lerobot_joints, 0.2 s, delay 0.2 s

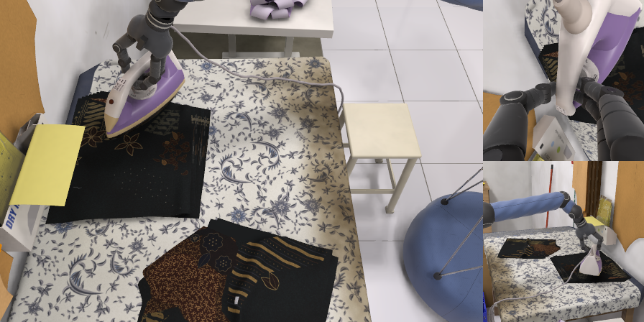R joints 108 5 -127 28 -57 27 -30, 1231 -193 182, 50 2 -86, -79 43 -45, 19, tips 0 -19 175, 15 17 178, -15 26 178. Torso joints 444. Camera 946 571 945, 0 -54 -84, -100 0 0
{"j1.pos": 108.0, "j2.pos": 5.3, "j3.pos": -127.2, "j4.pos": 27.8, "j5.pos": -57.5, "j6.pos": 26.6, "j7.pos": -30.4, "grip.pos": 12, "thumb_x.pos": 0.0, "thumb_y.pos": -19.5, "thumb_z.pos": 175.1, "index_x.pos": 15.2, "index_y.pos": 17.5, "index_z.pos": 177.7, "middle_x.pos": -15.2, "middle_y.pos": 25.7, "middle_z.pos": 177.8, "t1.pos": 444.0}

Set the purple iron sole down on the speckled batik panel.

{"j1.pos": 109.3, "j2.pos": 6.3, "j3.pos": -125.5, "j4.pos": 31.8, "j5.pos": -58.4, "j6.pos": 24.6, "j7.pos": -29.5, "grip.pos": 2, "thumb_x.pos": 0.0, "thumb_y.pos": -7.8, "thumb_z.pos": 170.4, "index_x.pos": 15.2, "index_y.pos": 4.9, "index_z.pos": 173.0, "middle_x.pos": -15.2, "middle_y.pos": 10.4, "middle_z.pos": 172.6, "t1.pos": 444.4}
